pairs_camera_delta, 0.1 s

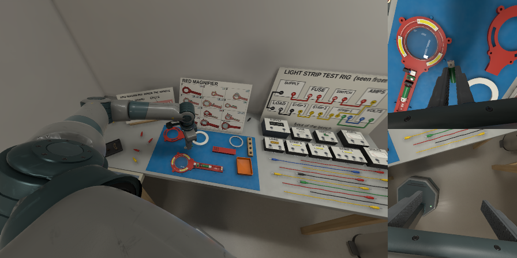R 573 192 260, 0 64 77, 84 42 -35, 128. L -30 94 841, 1 64 77, -36 -71 60, 13. Base. Head 33 50. Camera 755, 0 -64 -77

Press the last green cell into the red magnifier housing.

R: position x=+0 y=+0 z=+0 rotation rx=+0.1 ry=+0.0 rz=+0.0 | L: position x=+29 y=+14 z=-19 rotation rx=-0.1 ry=-18.6 rz=-22.0 grip=-5 | head pan=-0.1 tilt=+0.0
